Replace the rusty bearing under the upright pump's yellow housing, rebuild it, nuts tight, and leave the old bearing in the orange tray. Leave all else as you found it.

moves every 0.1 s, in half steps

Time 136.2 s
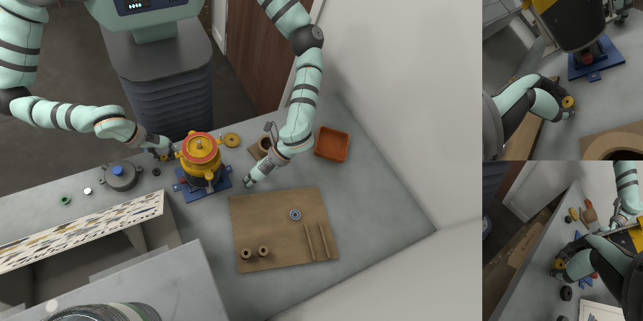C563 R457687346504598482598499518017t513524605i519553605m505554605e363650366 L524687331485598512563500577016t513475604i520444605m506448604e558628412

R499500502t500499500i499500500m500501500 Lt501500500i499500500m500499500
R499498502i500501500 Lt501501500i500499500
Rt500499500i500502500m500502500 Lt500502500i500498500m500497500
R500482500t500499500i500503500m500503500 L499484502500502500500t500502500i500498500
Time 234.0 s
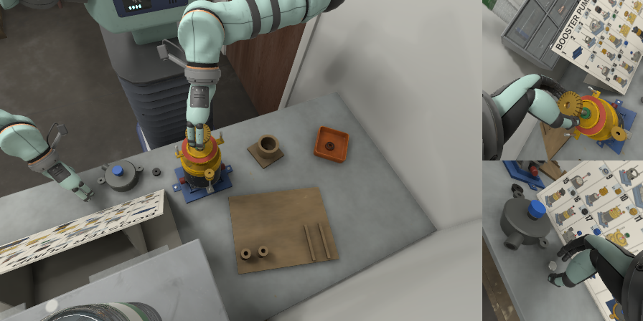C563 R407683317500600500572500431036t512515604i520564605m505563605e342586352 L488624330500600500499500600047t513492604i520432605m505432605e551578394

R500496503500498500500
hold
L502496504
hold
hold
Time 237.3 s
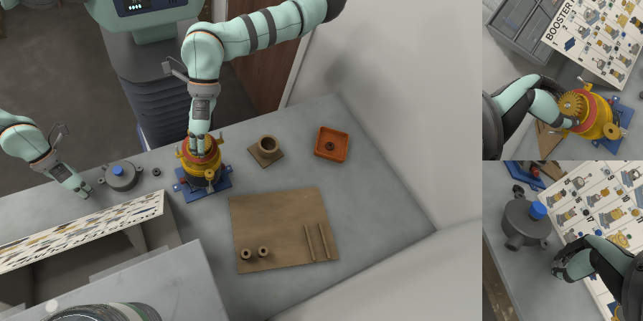C563 R408683317500600500573500432011t513527604i520551606m505550604e342586351 L488635331500600500499500600048t513492605i520432606m505432605e552585393

R503496502
R503496502
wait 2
Lt499489499i500504499m500506498
Lt500496500i500501500m500502500
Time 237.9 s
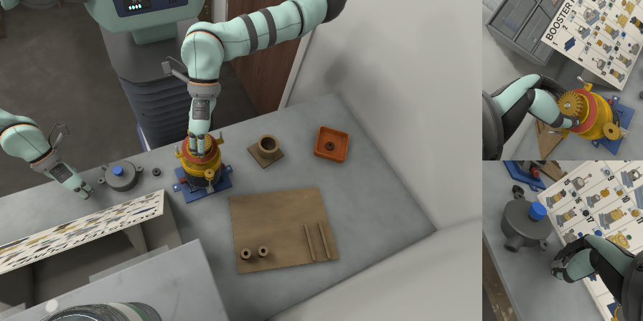C563 R408683317500600500573500432011t513527604i520551605m505550604e343586351 L488635331500600500499500600048t513493605i520432606m505432605e552585393

Lt500501500i500499500m500499500
Lt500501500i500499500m500499500
Lt500502500i500498500m500498500
Lt500502500i500497500m500498500
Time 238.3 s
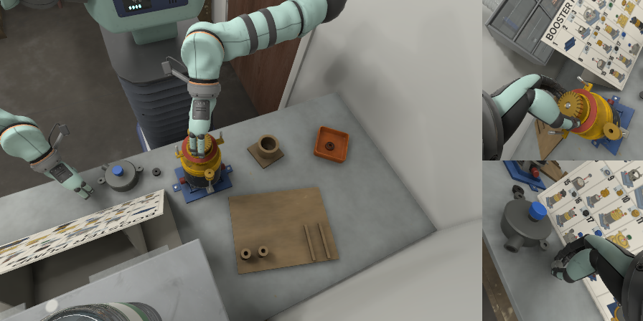C563 R408683317500600500573500432011t513527604i520551605m505550604e343586351 L488635331500600500499500600052t513495605i520430606m505430605e552585393

Lt500504500i500496500m500496500
Lt500503500m500497500
Lt500501500i500497500m500496500
Lt500499500
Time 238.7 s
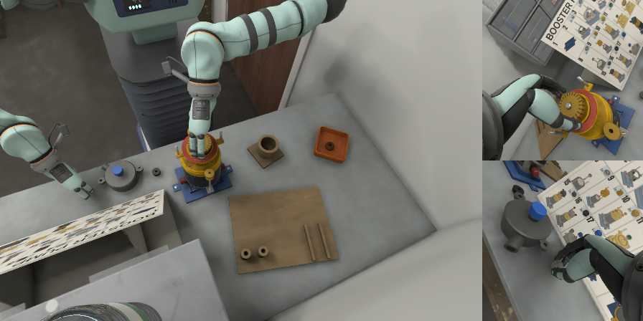C563 R408683317500600500573500432011t513527604i520551605m505550604e343586351 L488635331500600500499500600059t513497605i520426606m505426605e552585393

L500496503
L500488503
L500482503
L500484507
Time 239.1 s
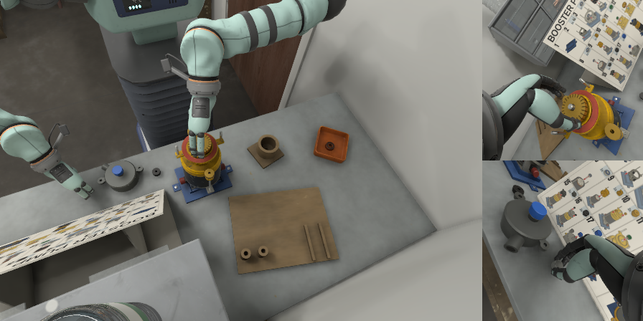C563 R408683317500600500573500432011t513527604i520551605m505550604e343586351 L488633331500600500499500600059t513497605i520425606m505425605e552584393

Rt500511496m500496499 L500488510
hold
hold
hold
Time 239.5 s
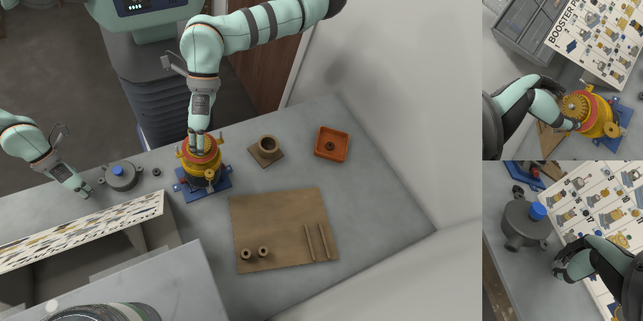C563 R408683317500600500573500432011t511527604i520550605m505550605e343586351 L488632332500600500499500600059t513497605i520425606m505425605e552583394

Lt500495500i500504500m500506500
Lt500490500i500509500m500511500
Lt500489500i500510500
Lt500496500i500504500m500505500
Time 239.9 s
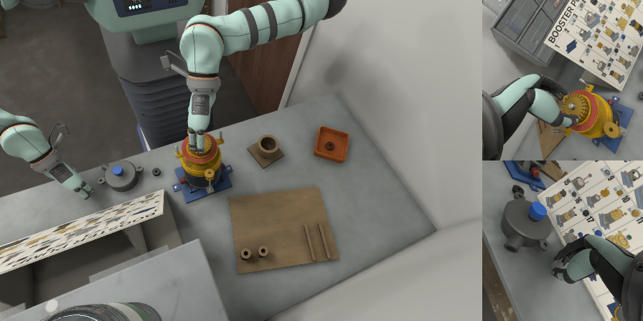C563 R408683317500600500573500432011t511527604i520550605m505550605e343586351 L488632332500600500499500600041t513488605i520434606m505435605e552583393

Lt500497500i500504500m500502500
Lm500502500
Rt503511497 Lt500490499i500507499m500506499
Lt500499500i500502500m500501500
Lt499500500i500499500m500499500
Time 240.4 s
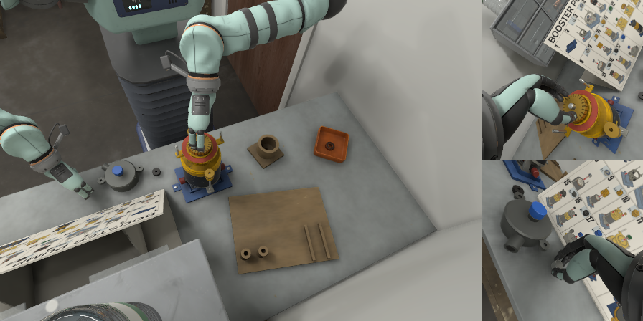C563 R408683317500600500573500432011t512527604i520550605m505550605e343586351 L488632332500600500499500600032t513483605i520438605m505439605e552583393

Lt500503500
hold
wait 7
L500502503
L500510503
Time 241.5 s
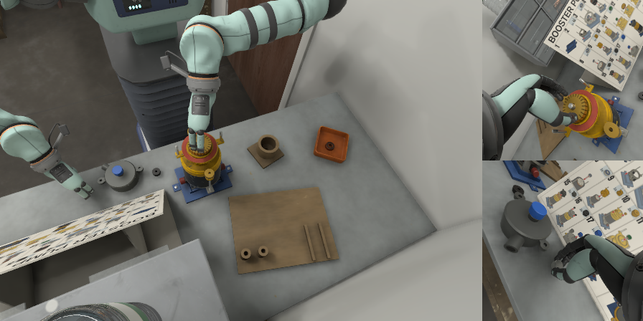C563 R408683317500600500573500432011t513527604i520550605m505550605e343586351 L488632332500600500499500600036t513485604i520436606m505436605e552583393

L502514504
L502516504
L500516503
L500518503
